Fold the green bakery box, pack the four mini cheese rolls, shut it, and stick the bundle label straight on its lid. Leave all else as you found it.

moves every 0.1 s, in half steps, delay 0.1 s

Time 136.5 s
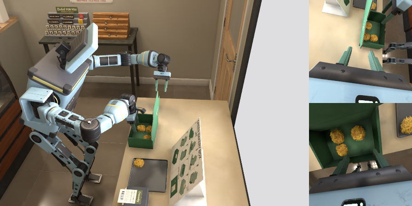C538 R465788555517598497486500401070e414730495 L505761619489577437402500518050e443736687

R505510342e425500413
R513528352500500500500e432506431
R516542373
R515548396
R512544428
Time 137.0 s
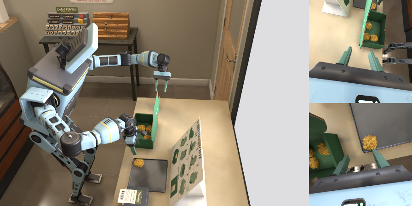C538 R467794516517599498487500401070e396731473 L505761619489577437402500518050e443736687

R507536455
R504522479
hold
hold
R499500502
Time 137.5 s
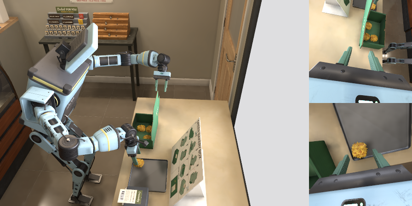C538 R469801507517599498487500401070e393735471 L505761619489577437402500518050e444736687

R500504500500500500496
R499522502
R498540503499502497495
R499544502
R499536497500500500500
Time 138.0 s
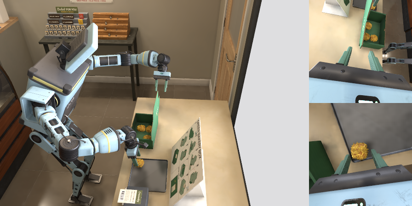C538 R469807507518598497486500401063e393737471 L505761619489577437402500518050e444736687

R499522487
R496510476e491496492
R497504479
R500504493
R500510500
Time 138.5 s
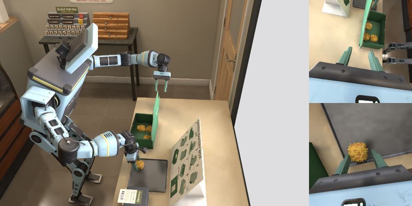C538 R468811504517598498486500401063e391739470 L505761619489577437402500518050e444736687

R500514500
R500510500
hold
hold
R500500500500500500483
hold
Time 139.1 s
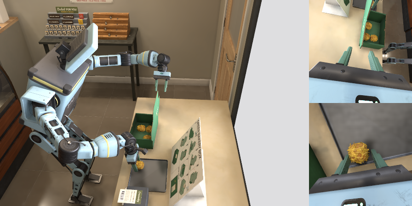C538 R468813504517598497486500401063e391740471 L505761619489577437402500518050e444736687

hold
hold
hold
hold
hold
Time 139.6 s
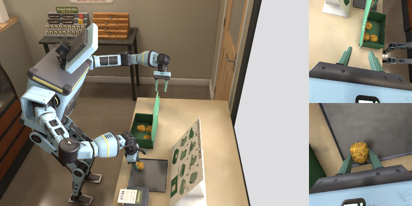C538 R468813504517598498486500401047e391740471 L505761619489577437402500518050e444736687

hold
R500474500500500500497
R500446507
R497424531
R491414563500500500496
R482420600500500500509e530464519
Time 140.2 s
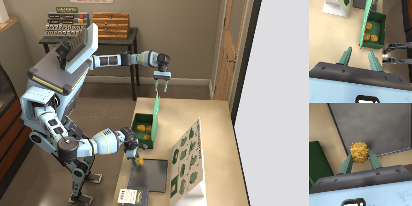C538 R468803506517598498486500401046e391736470 L505761619489577437402500518050e444736687

R475436626e544466532
R480460634
R491484586501500503500
R498498529
hold
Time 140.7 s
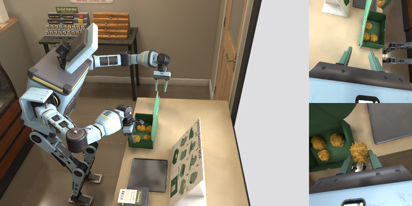C538 R463788535518598497486500401046e402730478 L505761619489577437402500518050e444736687

R499500502
R504508561
R513520641500498500500
R514544639e570524599
R510570577e535532560
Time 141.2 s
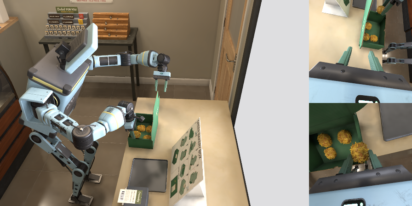C538 R464790550517598498486500401047e410732488 L505760619489577437402500518050e444736687

R507586523e511542528
R505586503e500544514
R503566499
R502542501500500500518
R500520500
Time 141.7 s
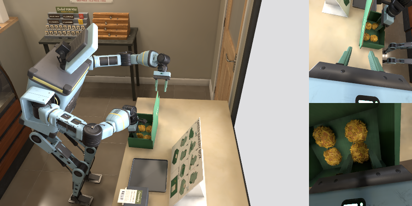C538 R466810560517598498487500401047e414742498 L505761619489577437402500518050e444736687

hold
hold
hold
hold
R500480500
